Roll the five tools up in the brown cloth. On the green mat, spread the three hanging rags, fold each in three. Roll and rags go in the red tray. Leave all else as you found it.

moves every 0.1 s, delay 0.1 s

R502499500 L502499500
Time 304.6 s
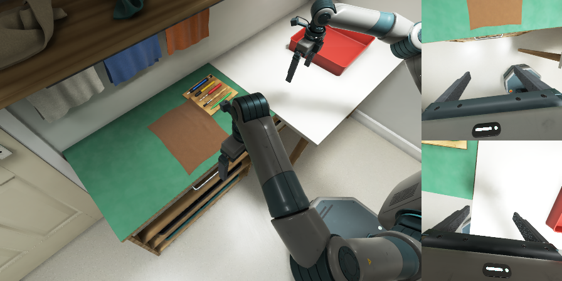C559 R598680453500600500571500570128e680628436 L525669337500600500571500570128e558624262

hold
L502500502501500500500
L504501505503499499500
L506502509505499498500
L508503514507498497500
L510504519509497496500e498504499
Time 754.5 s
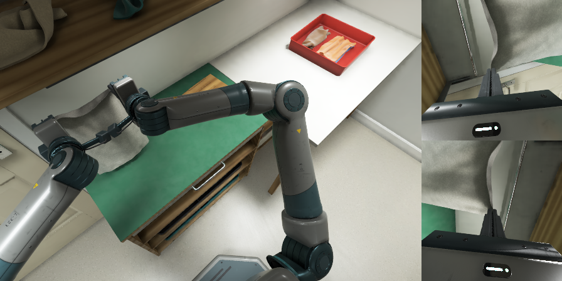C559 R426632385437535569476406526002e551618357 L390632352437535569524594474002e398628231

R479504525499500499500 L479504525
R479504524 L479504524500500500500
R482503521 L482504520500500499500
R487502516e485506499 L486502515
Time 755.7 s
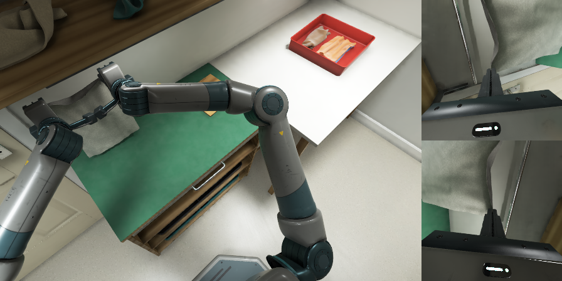C559 R415634398438537569475407528002e541623357 L379635366438537569525593473002e400632240

R500499498
hold
hold
hold
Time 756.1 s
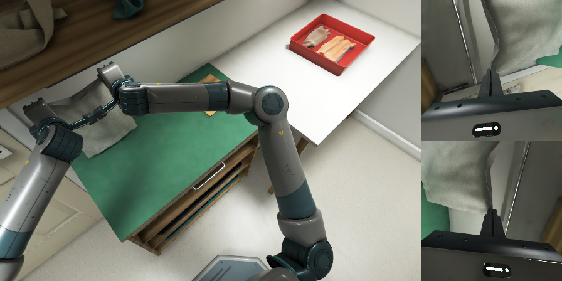C559 R414634398438537569475407528002e540623357 L379635366437537569525593473002e400632240

hold
hold
hold
hold
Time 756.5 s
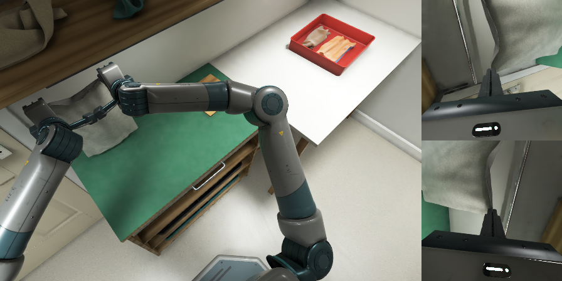C559 R414634398438537569475407528002e540623357 L379635366437537569525593473002e400632240

hold
hold
hold
hold
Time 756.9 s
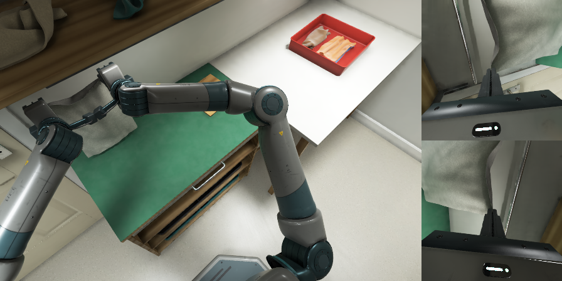C559 R414634398438537569475407528002e540623357 L379635366437537569525593473002e400632240

hold
hold
hold
hold
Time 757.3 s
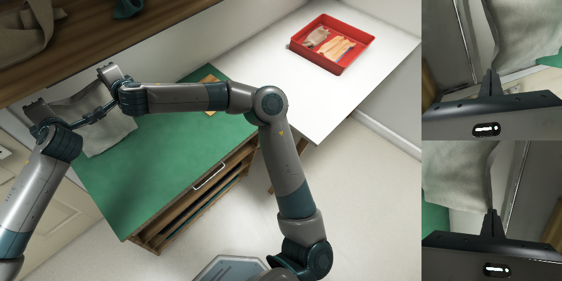C559 R414634398438537569475407528002e540623357 L379635366437537569525593473002e400632240

hold
hold
R499499502 L499499501499500500500
R498500504499500499500 L497500503
R495500508 L494501506498500499500
